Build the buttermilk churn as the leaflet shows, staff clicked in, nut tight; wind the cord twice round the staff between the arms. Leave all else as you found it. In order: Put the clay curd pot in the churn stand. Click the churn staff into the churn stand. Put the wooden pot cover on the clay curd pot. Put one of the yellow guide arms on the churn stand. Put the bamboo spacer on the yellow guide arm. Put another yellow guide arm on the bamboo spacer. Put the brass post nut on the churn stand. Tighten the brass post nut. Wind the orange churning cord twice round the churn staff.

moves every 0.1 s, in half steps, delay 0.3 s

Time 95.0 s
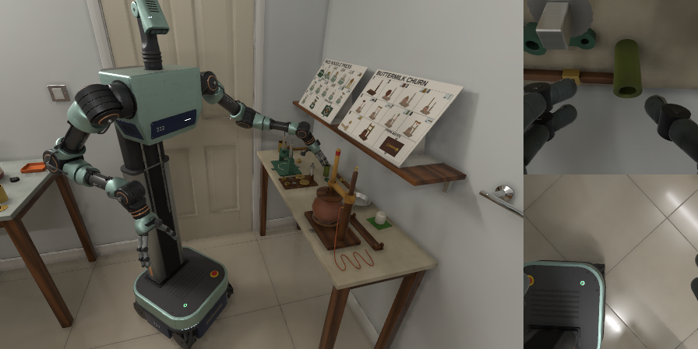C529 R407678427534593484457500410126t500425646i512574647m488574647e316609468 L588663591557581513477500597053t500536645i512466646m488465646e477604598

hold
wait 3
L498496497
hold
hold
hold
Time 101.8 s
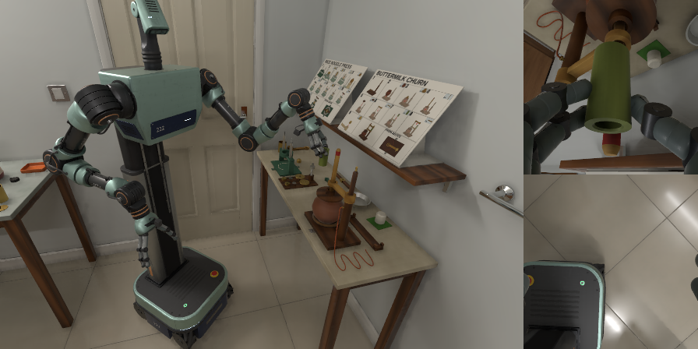C529 R407678427534593484457500410126t500425646i512574647m488574647e316609468 L560603486546582467553504585025t500521644i512478646m488480646e486610532

L524444417500520496500
L532448422500518496500
L528462443501514497500
L518474467499508498500
L508486486499504498500
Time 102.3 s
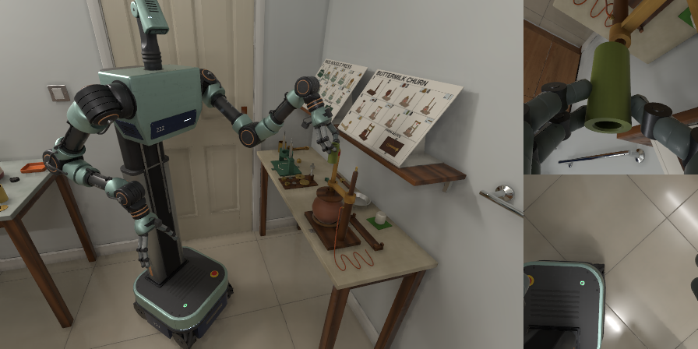C529 R407678427534593484457500410126t500425646i512574647m488574647e316609468 L564588461542581459568501573025t500521644i512478646m488480646e491593514

hold
hold
hold
hold
hold
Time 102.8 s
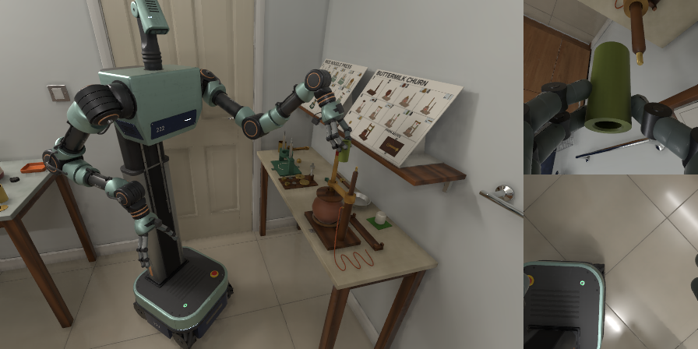C529 R407678427534593484457500410126t500425646i512574647m488574647e316609468 L568583455541581457572500569025t500521644i512478646m488480646e493587512

hold
L498500504
hold
hold
hold
L505498502
